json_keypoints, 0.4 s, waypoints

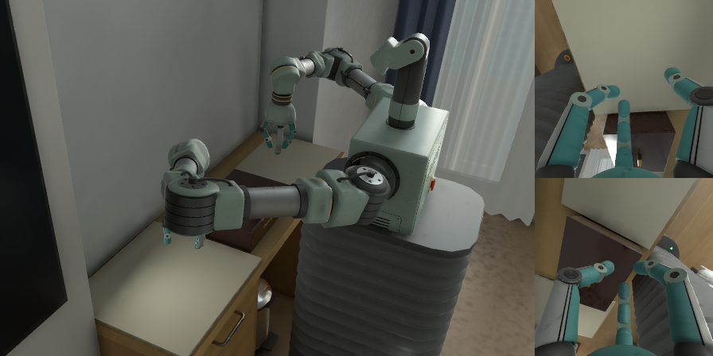R 403 -179 206, 3 -2 -100, -100 6 -3, 32, tips 0 -24 147, 21 12 146, -20 12 147. L 433 253 130, -3 -1 -100, 91 40 -4, 49, tips 0 68 147, 13 -8 147, -13 -7 147. Base. Camera -150 1165 985, 34 -78 -52, -90 -42 5
{"right": {"points": [399.7, -176.7, 326.0, 429.2, -180.3, 206.9, 377.6, -177.4, 205.3], "thumb": [0.0, -24.1, 146.5], "index": [20.8, 12.2, 146.2], "middle": [-20.3, 11.7, 146.7]}, "left": {"points": [436.8, 254.5, 250.4, 464.3, 267.1, 129.2, 401.0, 239.1, 131.7], "thumb": [0.0, 67.8, 147.0], "index": [13.4, -7.6, 146.9], "middle": [-12.8, -7.3, 147.0]}, "base": [0.0, 0.0, 0.000]}

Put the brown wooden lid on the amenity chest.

{"done": true}
